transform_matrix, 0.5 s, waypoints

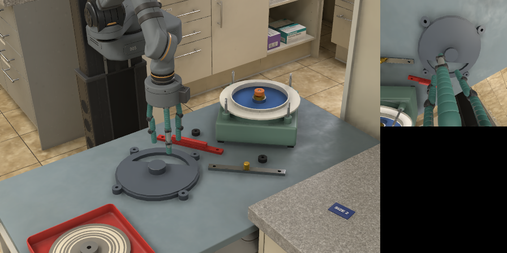R 559 -140 104, -1 0 -100, 10 -99 0, 66. Base. Camera 1741 -799 993, -72 45 -53, 55 84 -3
matrix: 0.995 0.103 -0.006 0.559 0.103 -0.995 0.004 -0.140 -0.005 -0.004 -1.000 0.104; gripper: 0.066
base: 0.000 0.000 0.000

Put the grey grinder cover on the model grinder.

matrix: 1.000 -0.007 -0.003 0.556 -0.007 -1.000 0.002 -0.177 -0.003 -0.002 -1.000 0.065
